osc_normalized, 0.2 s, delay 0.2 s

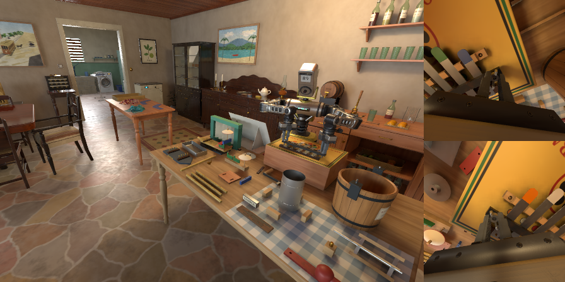R 509 -9 208, 0 0 -100, -55 84 0, 17. L 572 246 207, 0 0 -100, 82 58 0, 17. Base. Camera 1896 289 729, -76 -52 -39, -57 82 2

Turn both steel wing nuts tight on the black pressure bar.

[0.001, -0.001, 0.006, 0.000, 0.000, -0.659, 1.00, 0.000, 0.000, 0.000, 0.000, 0.000, -0.662, 1.00, 0.000, 0.000, 0.000]
